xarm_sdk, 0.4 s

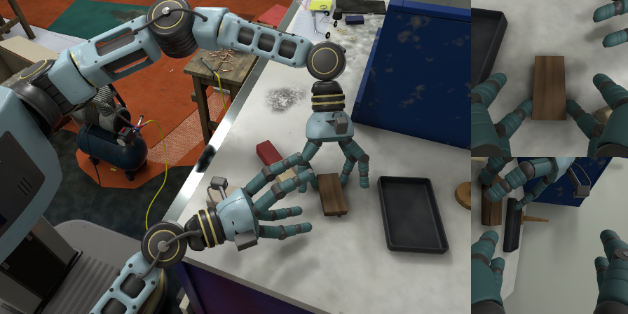R 600 186 109, 75 66 3, -10 8 99, 112, tips 19 -66 131, 19 66 131, -19 66 131, -19 -66 131. L 637 290 27, 28 -60 -74, -90 -43 0, 98, tips 19 57 131, 19 -57 131, -19 -27 132, -19 26 132. Camera 652 -134 611, -28 56 -78, 92 38 -6
right.set_servo_cartesian([599.9, 186.0, 109.4, 88.4, 7.2, 131.3])
right.set_gripper_position(850)
right.move_thumb(18.6, -66.0, 131.1)
right.move_index(18.6, 65.9, 131.1)
right.move_middle(-18.6, 65.9, 131.1)
right.move_ring(-18.6, -65.8, 131.2)
left.set_servo_cartesian([637.3, 290.1, 27.4, 180.0, -41.9, -64.8])
left.set_gripper_position(745)
left.move_thumb(18.6, 57.2, 131.1)
left.move_index(18.6, -56.8, 131.1)
left.move_middle(-18.6, -26.9, 132.4)
left.move_ring(-18.6, 26.4, 132.4)

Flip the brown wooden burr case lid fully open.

right.set_servo_cartesian([619.4, 208.0, 90.0, 88.4, 7.2, 131.3])
right.move_thumb(18.6, -65.8, 131.2)
right.move_index(18.6, 65.7, 131.2)
right.move_middle(-18.6, 65.7, 131.2)
right.move_ring(-18.6, -65.7, 131.2)
left.set_servo_cartesian([637.7, 290.1, 22.4, 180.0, -42.0, -65.3])
left.move_thumb(18.6, 57.5, 131.7)
left.move_index(18.6, -57.0, 131.5)
left.move_middle(-18.6, -17.8, 130.4)
left.move_ring(-18.6, 18.4, 130.4)
